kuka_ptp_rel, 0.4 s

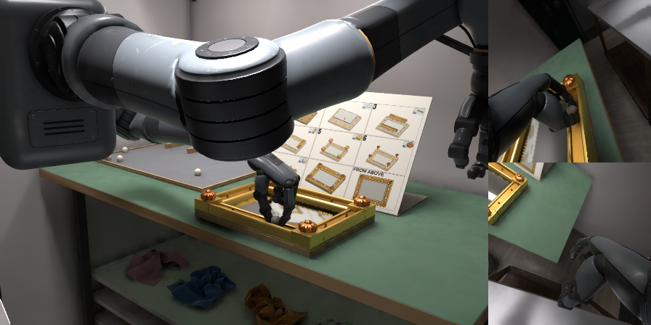R joints 4 82 13 100 84 -96 5, 454 -523 229, -43 -3 -90, 90 8 -43, 28, tips 17 16 108, 27 77 109, 6 44 74, -13 40 66. L joints 46 26 -70 113 32 -64 33, 439 -140 49, 1 -1 -100, -53 85 -1, 5, tips 16 -32 123, 25 -61 125, 6 -45 64, -14 -43 57. Torso joints 632. Base. Camera -112 -860 393, 53 81 -25, 84 -55 1

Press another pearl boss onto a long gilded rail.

R: PTP_REL {A1 0.43, A2 0.03, A3 -0.51, A4 -0.29, A5 -0.01, A6 0.07, A7 -0.08}
R: GRIP(28.4)
L: PTP_REL {A1 -0.30, A2 -0.13, A3 -0.28, A4 -0.80, A5 -0.22, A6 0.72, A7 -0.30}
L: GRIP(0.0)
L: SET_thumb({thumb_x 1.3, thumb_y -7.5, thumb_z -2.7})
L: SET_index({index_x -1.1, index_y 7.1, index_z -3.8})
